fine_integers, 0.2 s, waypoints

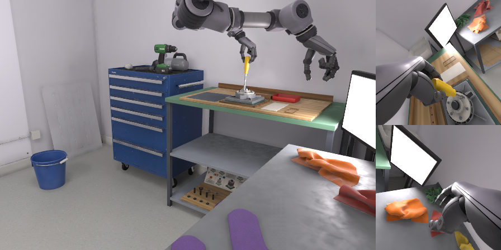R 380 -399 1120, 0 0 -100, 98 -17 0, 41, tips 15 19 124, 23 75 126, 5 75 125, -11 40 66, -27 38 59. L 408 379 1111, 1 6 -100, -77 64 3, 19, tips 14 -28 124, 22 -64 125, 5 -62 125, -12 -43 56, -28 -40 50. Base. Camera -206 -1330 1243, 15 95 -29, 99 -15 1
37971,-39949,111963,-24054,-20157,26,4143,1486,1852,12447,2300,7493,12567,500,7498,12536,-1131,4013,6599,-2702,3751,5945,40774,37876,111113,-13126,28106,751,1944,1424,-2850,12422,2197,-6394,12510,500,-6192,12503,-1177,-4275,5569,-2774,-4011,5049,0,0,0

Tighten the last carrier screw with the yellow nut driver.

38012,-39986,111972,-24086,-20139,25,4170,1447,1841,12478,2325,7507,12570,500,7566,12539,-1137,4012,6609,-2732,3743,5911,39157,38791,111213,-20160,23562,707,491,1980,-6452,10832,2000,-3930,11448,500,-4917,11864,-1166,-4279,5563,-2753,-4018,5044,4,5,3
